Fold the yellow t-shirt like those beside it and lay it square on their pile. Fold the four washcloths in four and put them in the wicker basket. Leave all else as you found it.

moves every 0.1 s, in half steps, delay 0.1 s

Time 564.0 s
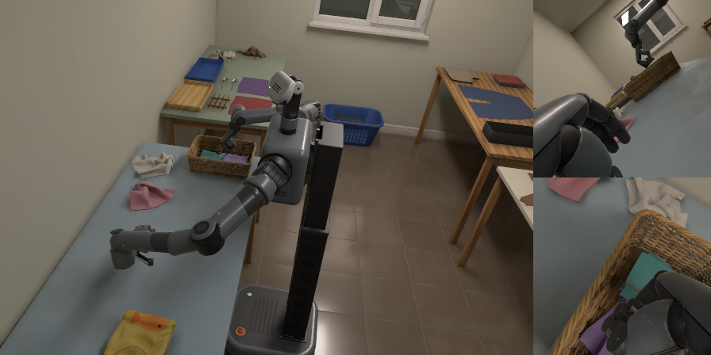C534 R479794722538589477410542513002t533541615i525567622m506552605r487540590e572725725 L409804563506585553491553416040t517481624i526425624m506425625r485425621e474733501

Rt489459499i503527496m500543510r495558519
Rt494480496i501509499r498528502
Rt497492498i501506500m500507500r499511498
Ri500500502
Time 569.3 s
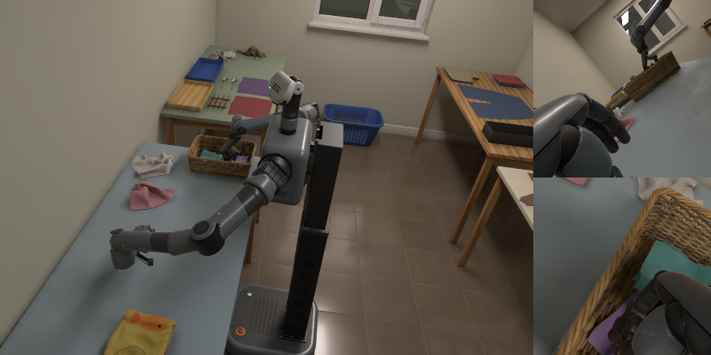C534 R481807719539589477410542513000t524543581i524548624m506544575r487540567e570728725 L409804563506585553491553416040t517481624i526425624m506425625r485425621e474733501

hold
Rt499501500
hold
R504510498500500508500
R508522497502500518500
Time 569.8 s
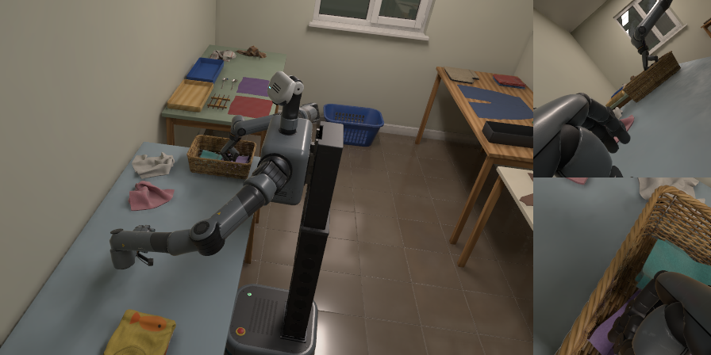C534 R480807719538590477410541513000t523544581i523547624m506544575r487540567e572729724 L409804563506585553491553416040t517481624i526425624m506425625r485425621e474733501

R510528495502500524500
R510528495504500525500
R507520498503502517500
hold
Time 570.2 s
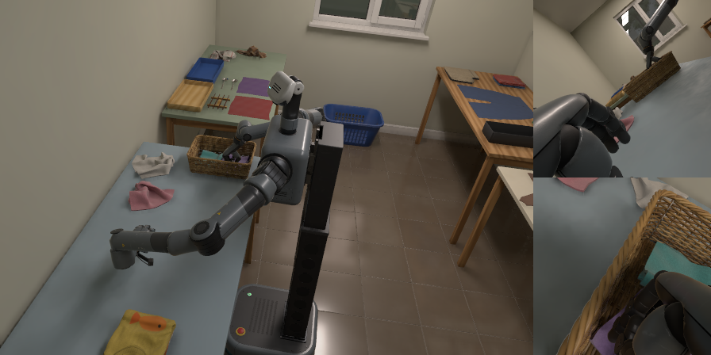C534 R482813718523595479404526514000t523544581i523547624m506544575r487540567e580733718 L409804563506585553491553416040t517481624i526425624m506425625r485425621e474733501

R499502499
hold
hold
R501506499
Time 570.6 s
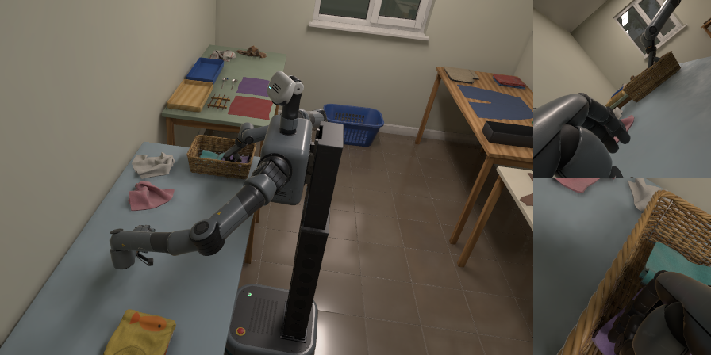C534 R482814718521595479404525514000t523544581i523547624m506544575r487540567e580733718 L409804563506585553491553416040t517481624i526425624m506425625r485425621e474733501

R503514497501498501500
R501514499
hold
R500504500
